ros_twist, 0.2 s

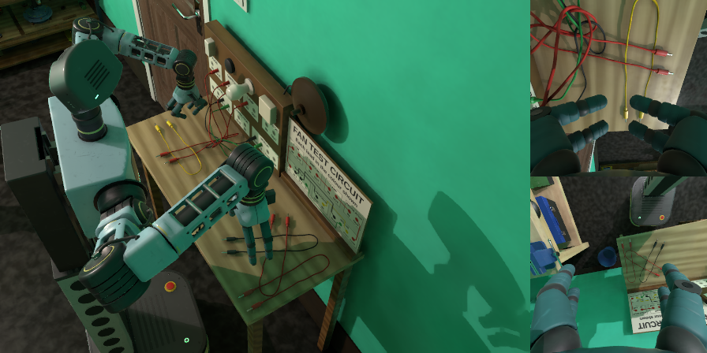R 315 -354 436, 0 0 -100, 0 100 0, 112, tips 19 -66 131, 19 66 131, -19 66 131, -19 -66 131. L 349 377 118, -8 -1 -100, -97 -21 8, 24, tips 19 20 109, 19 -20 109, -19 -20 109, -19 20 109. Base. Camera 103 -936 1382, 25 59 -77, 93 -37 2

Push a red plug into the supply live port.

right_twist: {linear: {x: 0.000, y: 0.000, z: 0.000}, angular: {x: 0.00, y: 0.00, z: 0.00}}
right_gripper: {position: 0.112}
right_thumb: {thumb_x: 0.000, thumb_y: 0.000, thumb_z: 0.000}
right_index: {index_x: 0.000, index_y: 0.000, index_z: 0.000}
right_middle: {middle_x: 0.000, middle_y: 0.000, middle_z: 0.000}
right_ring: {ring_x: 0.000, ring_y: 0.000, ring_z: 0.000}
left_twist: {linear: {x: -0.065, y: -0.061, z: -0.080}, angular: {x: 0.02, y: -0.14, z: 1.58}}
left_gripper: {position: 0.024}
left_thumb: {thumb_x: 0.000, thumb_y: 0.000, thumb_z: 0.000}
left_index: {index_x: 0.000, index_y: 0.000, index_z: 0.000}
left_middle: {middle_x: 0.000, middle_y: 0.000, middle_z: 0.000}
left_ring: {ring_x: 0.000, ring_y: 0.000, ring_z: 0.000}
cmd_vel: {linear: {x: 0.000, y: 0.000}, angular: {z: 0.00}}
